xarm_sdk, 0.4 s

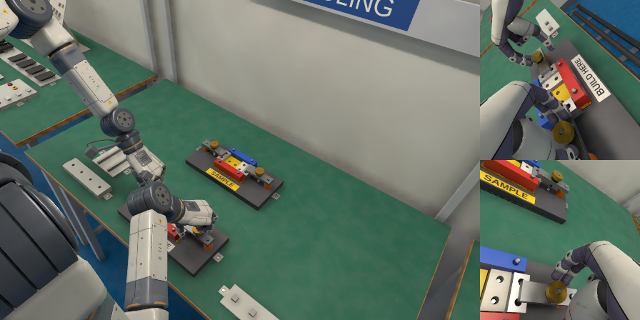R 412 -103 76, 0 -1 -100, 93 -38 0, 50, tips 10 6 124, 24 71 125, 6 71 125, -10 40 66, -22 39 59. L 416 92 75, 0 0 -100, 2 100 0, 35, tips 16 -22 124, 24 -72 125, 6 -73 125, -10 -41 62, -22 -39 55. Base. Camera 74 -478 832, 58 42 -70, 62 -78 4
right.set_servo_cartesian([412.2, -102.8, 76.4, -179.9, 0.5, 67.9])
right.set_gripper_position(441)
right.move_thumb(10.0, 6.1, 123.9)
right.move_index(23.8, 70.5, 125.2)
right.move_middle(6.3, 71.3, 125.1)
right.move_ring(-10.0, 40.1, 65.6)
right.move_little(-21.6, 39.2, 59.4)
left.set_servo_cartesian([415.8, 92.4, 75.0, 180.0, 0.1, 178.6])
left.set_gripper_position(308)
left.move_thumb(16.4, -22.4, 124.0)
left.move_index(23.6, -71.8, 125.2)
left.move_middle(6.0, -72.5, 124.7)
left.move_ring(-10.3, -40.7, 61.8)
left.move_little(-22.1, -39.5, 55.3)
base.move(0.0, 0.0, 0.0)

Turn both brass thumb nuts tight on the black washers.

right.set_servo_cartesian([412.2, -103.2, 76.1, -179.8, -0.2, 104.8])
right.set_gripper_position(300)
right.move_thumb(15.0, 22.2, 124.7)
right.move_index(24.3, 70.5, 125.3)
right.move_middle(6.3, 71.2, 125.1)
right.move_ring(-10.0, 40.1, 65.7)
right.move_little(-21.5, 39.1, 59.4)
left.set_servo_cartesian([416.7, 92.1, 75.2, 180.0, -0.1, 209.2])
left.set_gripper_position(301)
left.move_thumb(16.1, -22.4, 124.0)
left.move_index(23.7, -70.4, 125.1)
left.move_middle(6.1, -71.8, 124.7)
left.move_ring(-10.3, -40.4, 66.1)
left.move_little(-20.9, -38.7, 58.6)
